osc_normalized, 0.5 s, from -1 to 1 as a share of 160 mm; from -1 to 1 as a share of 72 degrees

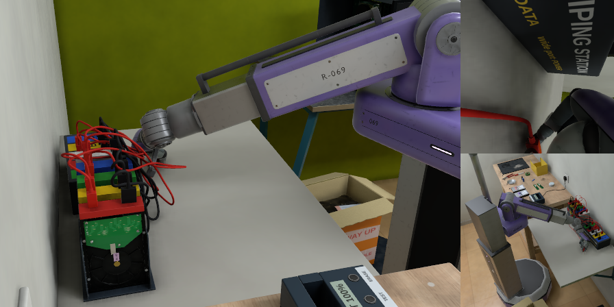R 360 -520 15, -67 -29 -68, 42 -90 -3, 0, tips 17 43 119, 15 64 123, 6 35 81, -8 29 70, -17 30 60. Base. Camera 914 566 604, -52 -74 -43, -82 57 2

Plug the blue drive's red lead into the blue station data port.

[-0.006, 0.010, 0.081, -0.049, -0.029, -0.001, 0.99, 0.000, -0.010, 0.007, 0.000, 0.000, 0.000, 0.000, 0.000, 0.000, 0.000, 0.000, 0.000, 0.000, 0.000, 0.000, 0.000, 0.000, 0.000]
